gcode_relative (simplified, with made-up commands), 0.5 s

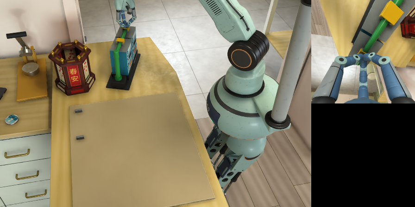R 397 -426 210, -1 0 -100, 93 -36 -1, 0, tips 0 -6 144, 6 4 144, -6 4 144. Base. Camera 524 940 1046, -14 -70 -70, -98 19 1

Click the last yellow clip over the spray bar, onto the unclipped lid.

G91 G1 X0.3 Y0.4 Z16.0 A0.8 B-0.3 C1.7 S6.0
M100 (thumb) 0.0 -14.8 3.2
M100 (index) 13.7 8.3 4.3
M100 (middle) -13.8 7.7 4.3
